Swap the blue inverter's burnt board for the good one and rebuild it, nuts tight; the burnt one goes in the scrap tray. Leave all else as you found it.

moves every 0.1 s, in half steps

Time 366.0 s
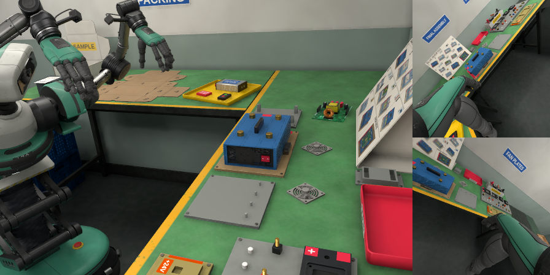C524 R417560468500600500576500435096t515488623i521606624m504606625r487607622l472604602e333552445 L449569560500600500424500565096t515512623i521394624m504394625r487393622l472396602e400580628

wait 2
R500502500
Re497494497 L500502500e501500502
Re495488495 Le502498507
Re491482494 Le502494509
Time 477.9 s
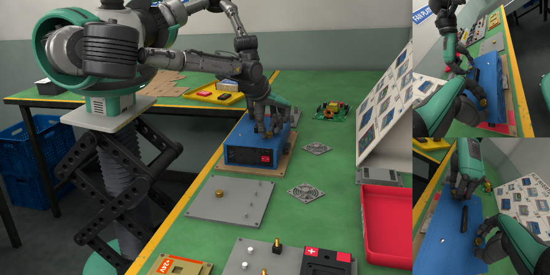C524 R537601475500600499577501564027t515526624i524567626m507568625r490540566l478539559e457528408 L528602514500600501492499600027t515474624i524433625m506432625r490460566l478461559e511521614

R499496502501572498500e497512497 L502498501500570500500e512562495
R500502500500582500500e506548502 L498502501500584500500e523558477
R503500497500602500500 L500500500499602502500
R503500497501614498500 L501500498499614502500
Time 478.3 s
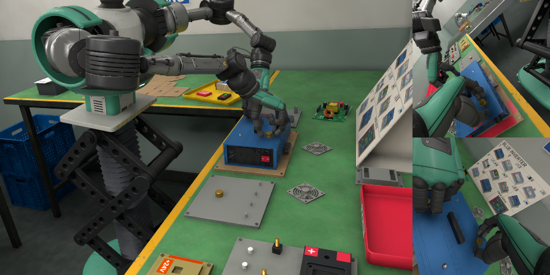C524 R537601476499600500599501512027t515526624i524567626m507568625r490540566l478539559e458533409 L529601514500600501548499588027t515474624i524433625m506432625r490460566l478461559e515532610

R502498501499620498500 L501498496499618502500
R499498502498606499500 L499500498500604500500e536508412
R499498502498582499500 L501500498502582501500
R498498499498550499500 L500500500502550499500
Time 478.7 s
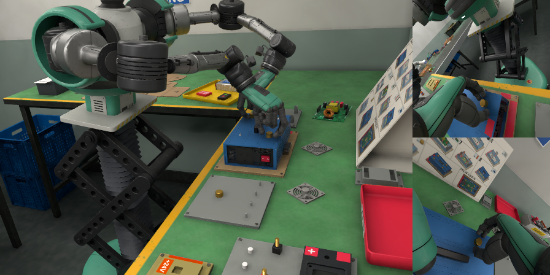C524 R537601476501600500583499444027t515526624i524567626m507568625r490540566l478539559e469537418 L529601514500600499593501535027t515474624i524433625m506432625r490460566l478461559e523535594

R498502499498524501500 L500500500502522499500
hold
R499500502500500500500 L499498502500500500500
hold
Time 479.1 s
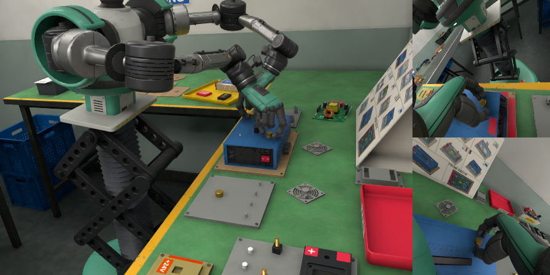C524 R537601476501600499577499436027t515526624i524567626m507568625r490540566l478539559e471538421 L529601514500600500597500526027t515474624i524433625m506432625r490460566l478461559e523535591

hold
Rt500503500i500496500m500496500 Lt500497500i500503500m500504500
R499498498t500505500i500494500m500495500 L501502498t500496500i500505500m500505500
R499498498500496500500i500494500m500495500 L501500498500498500500t500496500m500505500
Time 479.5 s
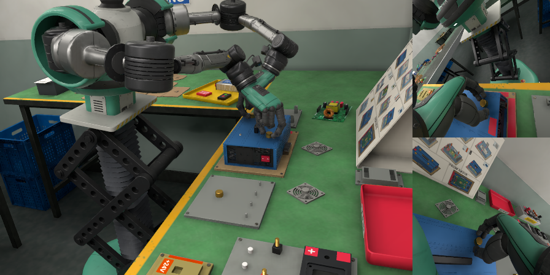C524 R537601476501600500577499436021t515529624i524564626m507565625r490540566l478539559e471538421 L529601514500600500596500526021t515472624i524435625m506435625r490460566l478461559e523535591

R500498500500492500500t500504500i500494500m500495500 L498500499500492500500t500496500i500505500m500505500
R500500500500480500500t500504500i500494500m500495500 L498498501500480500500t500497500i500505500m500505500
R500500500499462502500t500502500i500494500m500494500e480488476 L499500502501462498500t500497500i500505500m500506500e491494533
R500500500499430502500t500499500i500499499m500494500 L501500502501430498500t500496500i500501500m500500499
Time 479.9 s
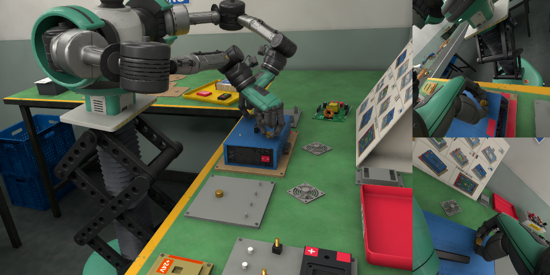C524 R537601475500600499585499448013t515531625i524559626m507559626r490540566l478539559e469537418 L529601513500600500592500539013t515468624i524440626m507439626r490460566l478461559e523535595

R498500499499402502500t500510497i499494498m499496498r500500499e441484444 L501500502501400498500t500499500i500501500m500503499e467488582
R498500501502386501500t501520493i498490496m499493495r500500497l501500498 L501500502498384499500t501491497i499506498m499507497r500500499l500500499
R498500501502384501500t502527490i497486495m499490494e446474461 L499500502498384499500t502483494i498511496m499513495r500500497l501500497e458480580
R498500499502396501500i497486494r500500497l501500497 L499500502498398499500t503477490i497514494m499515493
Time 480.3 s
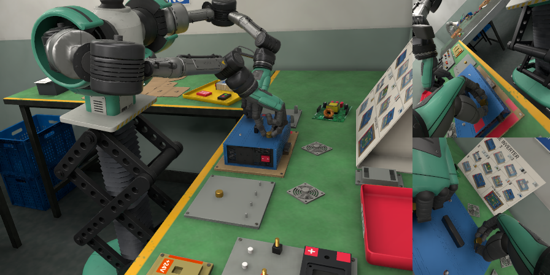C524 R537601475499600499599501517009t516534624i524558626m506558625r490540564l479539558e458534408 L529601514500600501543499590010t515466624i524441625m506441626r491460565l479461558e515532610

R500498500502412501500m500489495r500500497 L499498502498412499500t503478491i497513495m499513494r500500497l501499497
R500498500502420501500t502523491i497486494r500500497l500500498 L499498502499418498500t503478491i497513495m499513494r500500497
R500498500500422500500r500500497l500500498 L498498499499420498500l500500498
R499498502500422500500e514518510 L498500499498422499500r499500497l500500498e489512516
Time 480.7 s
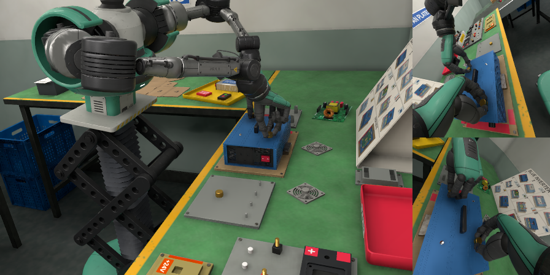C524 R537601475500600499573501569009t515534624i525557625m506558625r491540560l479540555e456533407 L528601514500600501486499599008t515465623i524441625m505442625r491460561l479460555e510529617

R499498502502420501500r500501497l500501498 L500500500498422499500
R499498502502414501500 L499500502500414500500r500499497l500499498
R499498502502406501500i496487495l500501498e546532537 L500500500501406498500
R499498502500396500500r499501498l500501498 L500500500499396498500
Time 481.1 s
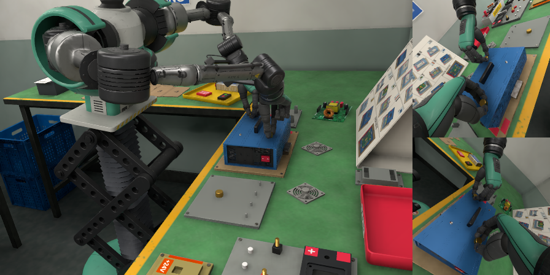C524 R537601475500600500523500597009t515534624i525557625m506558625r491541558l479541553e462539412 L528601514499600501433499575008t515465623i524442625m505442625r490459558l479459552e512533616

R499498504500388500500 L500500500499388498500t502478491r500499498l500499499e550512422
R499498504500384500500 L500500500500384500500
R499498502500382500500t503524490r500502499e574500601 L501500498500382500500
R499498502498382499500 L500500500501382498500r499499499l500500499
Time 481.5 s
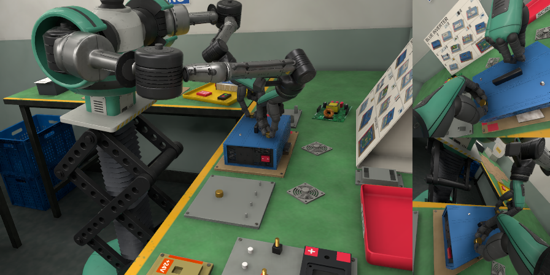C524 R537601475500600501447500585009t515534624i524557625m506558625r490542556l478541551e476542428 L528602513499600499400499506008t515466624i523442625m505442625r490458556l478458551e521536598

R499498504498382499500 L500500500501382498500e530506384
R497498503498398501500 L498498499502396501500e521476400
R498498501498420501500 L498498499502418501500e512462425
R498498501496448499500 L498498499500450500500e504474455
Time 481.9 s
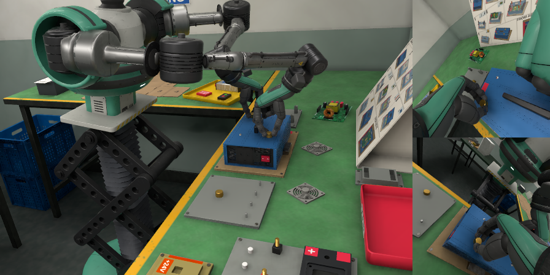C524 R537601476500600501405499531009t517533624i524557625m506557625r490543556l478541551e485541446 L529602513500600500420500439008t514465623i523442625m505442625r490458556l478459551e526534578

L498498499500478500500
Lt502485495i498509497m501509496r500499500
R499498502498500499500t500525490m499491496
hold
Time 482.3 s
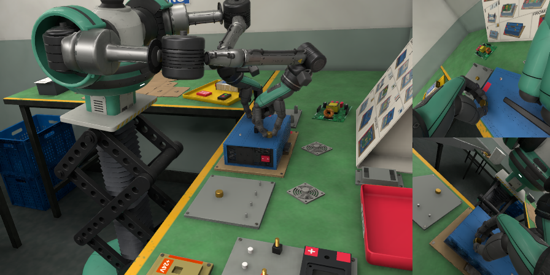C524 R537601476500600500402500520009t517533624i524557626m506557625r490543556l478541551e486540448 L529601513500600500427500432009t514466624i523442625m506441626r490457556l478459551e526533576

Lt502483494i498510496
Rt499518494i498490497m500494497 Lt502487496i499508497m499508497
Rt500505498i499497499m500499499 Lt500496499i500502499m500502499e501490498
Rt500499500i500501500m500501500 Lt500501500i500499500m500499500
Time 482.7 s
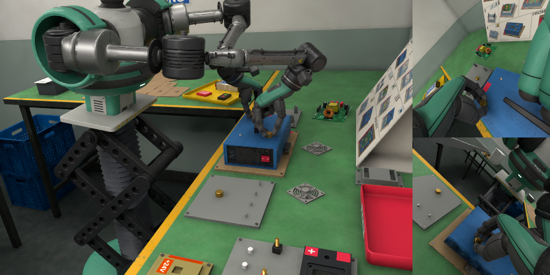C524 R537601476500600500402499520011t518532624i525558626m506557625r490543556l478541551e486541449 L529601513500600500427500432011t514467624i524441625m506440626r490457556l478459551e526532576

R498498499499502498500t500499500i500501500m500502500 L498498499500502500500t500501500i499498500m500499500e501480498
R501498498499508498500t499499500i500502500m500502500 L500500500500506500500t500502500i499498500m500499500e499478498
R501500498498522499500t499499499i500502499m500503500 L500500500500520500500t500503500i500498500m500498500
R500500500498540499500t499495499i500508499m500507500r500499502l500499502 L499498502500540500500t500506500i500493500m500493499r500501502l500501501
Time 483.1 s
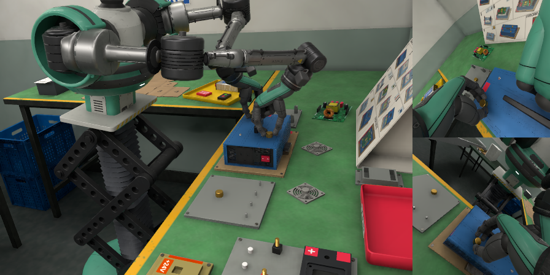C524 R537601476500600500404500530016t517529624i525561625m506560625r490543556l478541551e485540447 L528602513500600500421500439016t514469624i523438625m506438626r490457556l478459551e526529576

R500500500499572498500t499495500i499509500m500508501r500498504l500499503e479504438 L499500502499574502500t501505500i500493500m500492499r500503503l500501503
R501500498499600498500t499496500i499506500r500497505 L499500502499600502500r500502506l501502506
R499500498501616498500t499500500m500505500r500499506l501499505e446504392 L498498501500614500500i500499500m500499500r500500504
R498498499502618499500m500504500 L498496501500618500500r500500503l501500502
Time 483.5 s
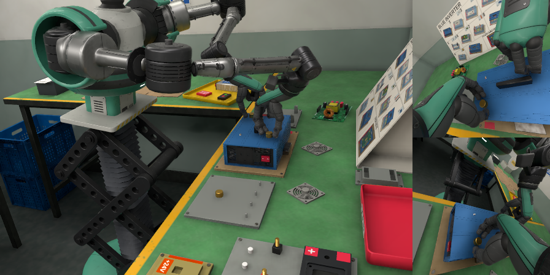C524 R537601476500600499444501583027t516525624i524568625m506567625r490540562l479540556e479542432 L528602513500600500400500503027t515473624i523432625m506431625r490459562l478461556e523525590

R498498499502618499500t499501500m500501500r500500504l500500503e425496397 L497498503500618500500r500500502l500500502
R500500500502616499500l500500502 L499500504500616500500m500501500r500500502
R501498498501610498500r500500502 L501498502500610500500r500500502l501501502
R501498498501604498500r500500501e437470441 L501498502499604502500r500500502l501500502e460488562
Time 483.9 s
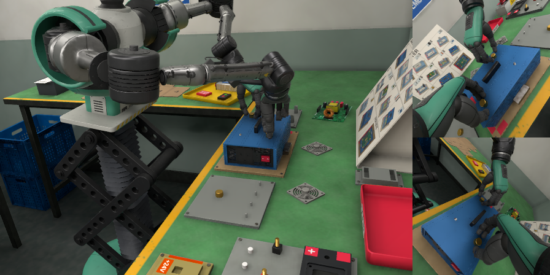C524 R537601476500600499519501598027t515526624i524568625m506568625r490540565l478540559e465540414 L528601514500600502431499573026t515474624i523433625m506432625r490459564l479461558e514524611

R500500500501590498500 L501498502498590501500r500500502
R500500500501576498500l500500501e468448475 L504498501498576501500
R498500499501568498500 L504500501498566501500
R500498500501566498500 L504500499500566500500e502508501
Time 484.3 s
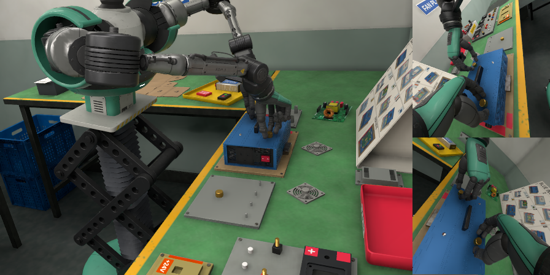C524 R537601475500600499567501575027t515526624i524568625m506568625r490540566l478539560e458531408 L528601514500600500477499597026t515474624i523433625m506432625r490459566l479461559e511521615

R498500501502568501500e492468498 L504500499500568500500e508538502
R498500501502572501500e495500496 L502500501500572500500e511556499
R498502499500576500500e497538495 L501500502500576500500r500501500e516560488
R502498499499590498500e509560505 L500498500500590500500
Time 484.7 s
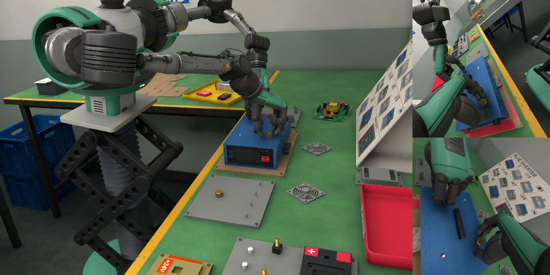C524 R536601476500600500594500534027t515526624i524568625m506568625r490540566l478539560e456530407 L529601514501600501527499596026t515474624i523433625m506432625r490460566l479461559e513530614

R502498499499606498500 L500500500501606502500e537536442
R502498501501618498500 L499500498499616502500
R502498501501618498500 L499500498499616502500
R502500501498598499500 L501498498500598500500e533506418
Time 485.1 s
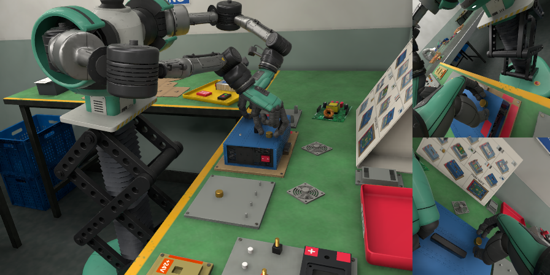C524 R537601476501600501591499458027t515526624i524568625m506568625r490540566l478539560e464538414 L529601514500600499587501550026t515474624i523433625m506432625r490460566l479461559e520536600

R500500500498574501500 L501498498502574501500
R498500499498542501500 L500500500502542499500
hold
hold
